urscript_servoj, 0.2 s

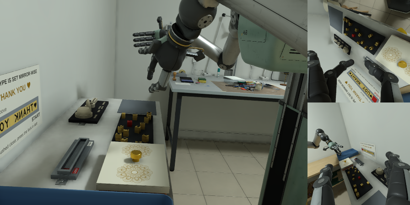R joints -15 48 39 120 -64 36 151, 455 -291 1124, 47 88 -7, 87 -48 -12, 126, tips 0 -75 145, 23 74 147, 0 74 147, -23 74 147. L joints 40 62 -25 137 -76 -4 77, 452 156 1026, 34 -56 -76, -17 76 -63, 25, tips 0 24 145, 23 -100 131, 0 -19 147, -23 -100 131. Torso joints 738. Base. Camera 475 818 1152, -5 -96 -27, -100 3 7
servoj([-0.2650, 0.8348, 0.6848, 2.0926, -1.1103, 0.6291, 2.6271]) # right
rq_move(0) # right
set_thumb([0.000, -0.075, 0.145]) # right
set_index([0.023, 0.074, 0.147]) # right
set_middle([0.000, 0.074, 0.147]) # right
set_ring([-0.023, 0.074, 0.147]) # right
servoj([0.6901, 1.0907, -0.4448, 2.3884, -1.3306, -0.0741, 1.3381]) # left
rq_move(204) # left
set_thumb([0.000, 0.024, 0.145]) # left
set_index([0.023, -0.100, 0.131]) # left
set_middle([0.000, -0.019, 0.147]) # left
set_ring([-0.023, -0.100, 0.131]) # left
set_torso([0.738])
set_base([0.000, 0.000, 0.0000])

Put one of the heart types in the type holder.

servoj([-0.2653, 0.8345, 0.6875, 2.0941, -1.1112, 0.6306, 2.6289]) # right
servoj([0.8301, 0.9590, -0.6297, 2.3077, -1.4459, -0.1983, 1.1664]) # left
set_thumb([0.000, 0.022, 0.145]) # left
set_index([0.023, -0.103, 0.128]) # left
set_middle([0.000, -0.020, 0.147]) # left
set_ring([-0.023, -0.103, 0.128]) # left
set_base([0.000, 0.000, -0.0003])
